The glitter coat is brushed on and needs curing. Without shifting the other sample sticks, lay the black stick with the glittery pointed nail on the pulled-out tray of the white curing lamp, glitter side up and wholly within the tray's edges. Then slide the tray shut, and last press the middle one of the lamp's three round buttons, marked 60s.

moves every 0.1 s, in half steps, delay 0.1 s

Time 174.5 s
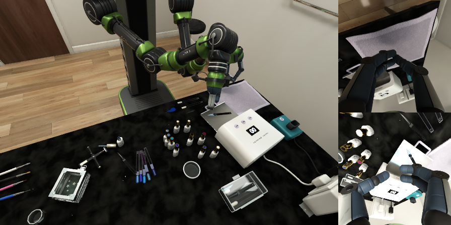C551 R548615356517598494536500593020t500481630i512518631m488518631e489610420 L586626413529593478596472508000t500504645i512495646m488495646e538651468

R368496422499522502500 L363536433522528490500
R368498422499522502500 L372540433522526490500
R368498422500522500500 L390544432519522493500
R374498425500520500500 L415548435513518495500
R383498429500518500500 L446550440508512497500
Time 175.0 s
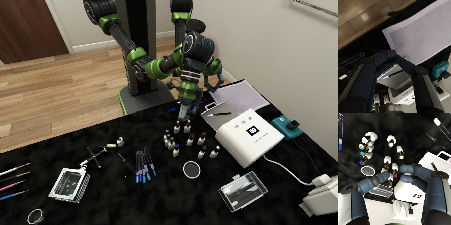C551 R523615341516598492549500587020t500481630i512518631m488518631e478614411 L561634400532594487593467487000t500504645i512495646m488495646e523652466

R407498444500514500500 L471544454
R439498466 L486530472
L495514487
R488498497499502502500
L500500500500500500500
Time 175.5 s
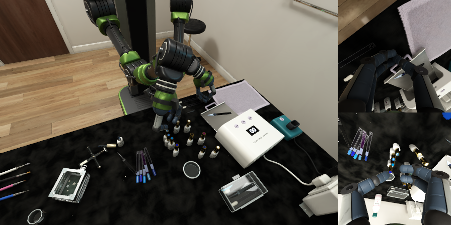C551 R507615331515598490556499583020t500481630i512518631m488518631e470615405 L555641391533594489592466481000t500504645i512495646m488495646e520652466

hold
hold
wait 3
R503498503
hold
hold
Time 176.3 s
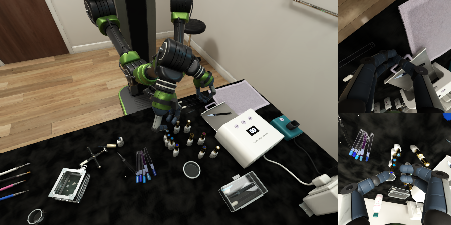C551 R506615331514598490557500582020t500481630i512518631m488518631e470615405 L555641391533594490592466481000t500504645i512495646m488495646e520652466

hold
hold
L509498491
L517500481
L521502472
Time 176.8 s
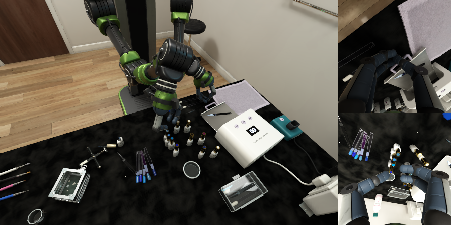C551 R507615331514598490557500582020t500481630i512518631m488518631e470615405 L555641391533594490592466481000t500504645i512495646m488495646e520651466

L522506471
L523506464
L526504461t500497499
L521502468
Lt500496499i500503499m500503499
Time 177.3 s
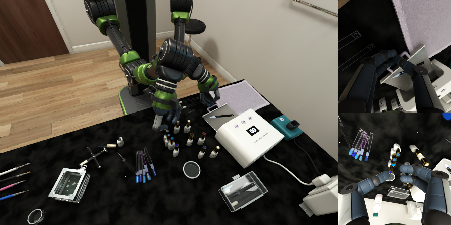C551 R507615331514598490557500582020t500481630i512518631m488518631e470615405 L559642384533594490592466481000t500504645i512495646m488495646e522649462

Lt500496498m500504499
Li500504499
hold
hold
L514502480t500495498
L527502460t500496499m500503499
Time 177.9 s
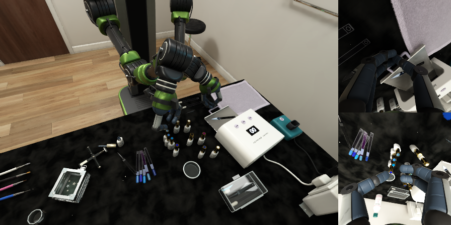C551 R507615331514598490557500582020t500481630i512518631m488518631e470615405 L561642382533594489592466481000t500504645i512495646m488495646e523648461

L541502439t500497499
L546502433i500502499
L544502432t500499499i500501499m500501500
L542502438t500498499i500502499
L534500450t500495498i500504498m500503499
